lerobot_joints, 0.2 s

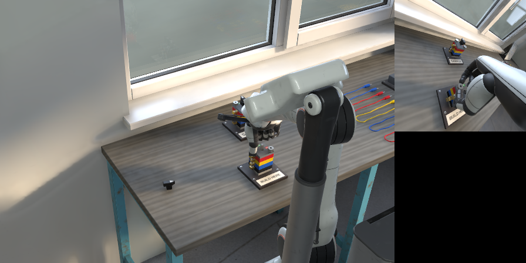R joints 17 -3 129 -52 29 55, 538 -195 95, 3 -4 -100, 72 -69 5, 9, tips 24 44 153, 26 87 156, 9 64 98, -14 59 88, -30 58 79. Torso joints 348. Base. Camera -514 642 1128, 70 -41 -59, -50 -86 0
{"j1.pos": 16.7, "j2.pos": -3.5, "j3.pos": 128.6, "j4.pos": -51.9, "j5.pos": 29.2, "j6.pos": 55.3, "grip.pos": 7, "thumb_x.pos": 24.4, "thumb_y.pos": 44.4, "thumb_z.pos": 153.4, "index_x.pos": 26.1, "index_y.pos": 86.5, "index_z.pos": 155.8, "middle_x.pos": 9.1, "middle_y.pos": 63.5, "middle_z.pos": 98.5, "ring_x.pos": -13.8, "ring_y.pos": 59.5, "ring_z.pos": 87.9, "little_x.pos": -30.4, "little_y.pos": 58.0, "little_z.pos": 79.0, "t1.pos": 348.1, "forward.pos": 0.0, "left.pos": 0.0, "turn_left.pos": 0.0}

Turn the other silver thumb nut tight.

{"j1.pos": 16.6, "j2.pos": -3.4, "j3.pos": 128.5, "j4.pos": -52.0, "j5.pos": 29.3, "j6.pos": 55.3, "grip.pos": 6, "thumb_x.pos": 13.4, "thumb_y.pos": 46.3, "thumb_z.pos": 153.4, "index_x.pos": 36.1, "index_y.pos": 84.5, "index_z.pos": 155.8, "middle_x.pos": 9.0, "middle_y.pos": 63.5, "middle_z.pos": 98.6, "ring_x.pos": -13.8, "ring_y.pos": 59.5, "ring_z.pos": 88.1, "little_x.pos": -30.0, "little_y.pos": 58.0, "little_z.pos": 79.0, "t1.pos": 348.0, "forward.pos": 0.1, "left.pos": 0.1, "turn_left.pos": 0.0}
